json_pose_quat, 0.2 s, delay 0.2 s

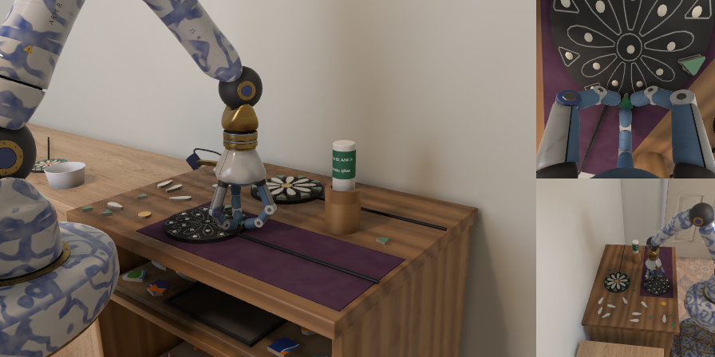R 409 -130 8, -5 2 -100, 99 -13 -5, 17, tips 0 -16 132, 14 8 131, -15 8 131. Base. Camera -233 -760 391, 72 62 -31, 65 -76 -3
{"arm": {"position": [0.409, -0.130, 0.008], "rotation": [0.024, -0.751, -0.660, 0.011], "gripper": 0.017, "thumb": [0.000, -0.016, 0.132], "index": [0.014, 0.008, 0.131], "middle": [-0.015, 0.008, 0.131]}, "base": [0.000, 0.000, 0.000]}

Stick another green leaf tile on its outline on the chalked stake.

{"arm": {"position": [0.424, -0.115, 0.032], "rotation": [0.016, -0.739, -0.673, 0.009], "gripper": 0.027, "thumb": [0.000, -0.022, 0.132], "index": [0.019, 0.011, 0.132], "middle": [-0.019, 0.011, 0.132]}}
